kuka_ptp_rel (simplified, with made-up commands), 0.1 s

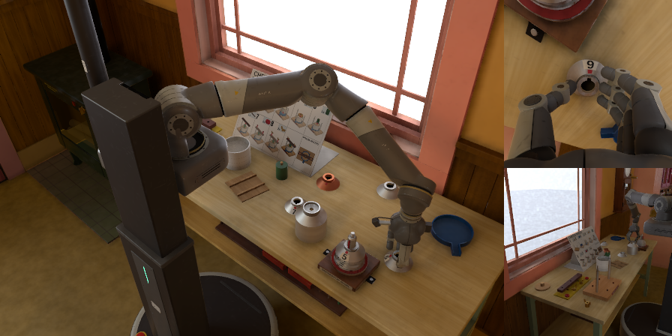R joints 32 82 -47 71 -96 -64 73, 409 -551 40, 3 3 -100, 85 52 4, 40, tips 0 -33 176, 30 30 178, 0 30 178, -30 30 178. Torso joints 886. Base. Camera -569 -915 1219, 54 55 -64, 68 -73 -5

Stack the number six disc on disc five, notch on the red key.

PTP_REL {A1 -0.05, A2 0.04, A3 0.03, A4 0.05, A5 0.03, A6 0.08, A7 -0.04}
GRIP(39.6)
SET_thumb({thumb_x 0.0, thumb_y 5.4, thumb_z -1.0})
SET_index({index_x 0.0, index_y -4.5, index_z -1.0})
SET_middle({middle_x 0.0, middle_y -3.1, middle_z 0.0})
SET_ring({ring_x 0.0, ring_y -3.4, ring_z 0.0})
